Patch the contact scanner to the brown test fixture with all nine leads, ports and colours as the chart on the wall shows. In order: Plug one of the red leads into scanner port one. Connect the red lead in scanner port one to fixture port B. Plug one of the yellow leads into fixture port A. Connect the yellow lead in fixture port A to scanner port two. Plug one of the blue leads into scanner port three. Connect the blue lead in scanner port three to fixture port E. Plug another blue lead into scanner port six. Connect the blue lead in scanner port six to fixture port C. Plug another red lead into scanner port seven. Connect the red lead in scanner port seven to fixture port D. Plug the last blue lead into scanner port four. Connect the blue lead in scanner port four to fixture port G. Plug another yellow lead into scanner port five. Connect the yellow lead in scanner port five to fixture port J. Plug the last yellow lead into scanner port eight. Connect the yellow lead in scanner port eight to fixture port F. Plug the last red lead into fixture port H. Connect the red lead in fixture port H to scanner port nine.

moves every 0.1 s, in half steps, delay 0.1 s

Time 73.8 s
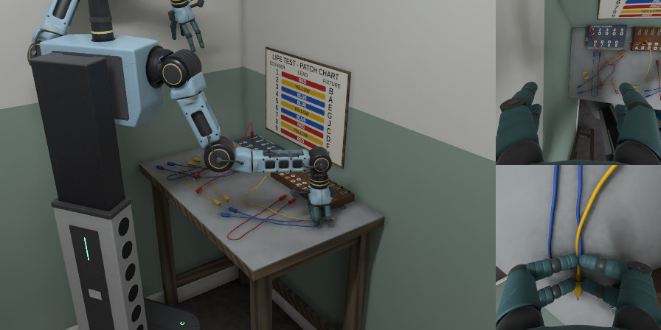C526 R553717591504600500492500600000t519493610i519509610m481511609r481489610e475655589 L444591696509596527559517421112t519566631i519434631m481434631r481566631e365532661

Rt500503497i500494495m500494497r500506497
R498500500t500504496
Rt500504497
R498498498
R498490498i500494496m500495497r500505497
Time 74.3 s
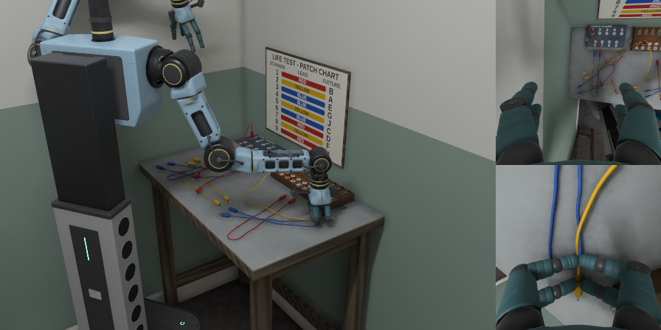C526 R553717591504600500492500600000t519494609i519508610m481509609r481490609e475655589 L444591696509596527559517421112t519566631i519434631m481434631r481566631e365532661

R498478498t500504497i500493495r500506496
R498462500t500505497i500492495m500493496r500507496
R498452500t500505496i500492494
R496460498i500492494m500492495r500508495
Rt500506496i500491493m500492494r500508494
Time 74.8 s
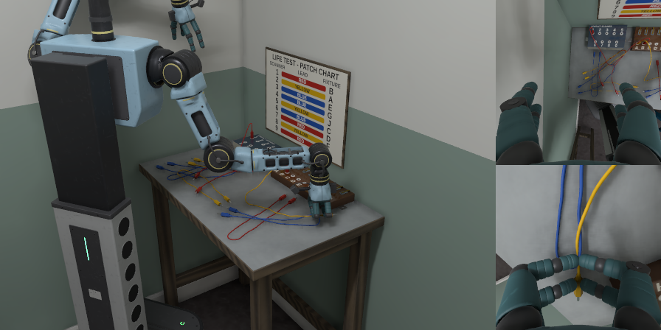C526 R553713591504600500492500600000t519494609i519507610m481509609r481490609e474655588 L444591696509596527559517421112t519566631i519434631m481434631r481566631e365532661

Rm500491493r500509493
Rt500506495i500490493
Ri500490492m500490493r500510493
Rt500507495i500489492m500489492r500511492
R498492502498500498500t500507494i500489491
R498484504498496496500i500488491m500488491r500512491
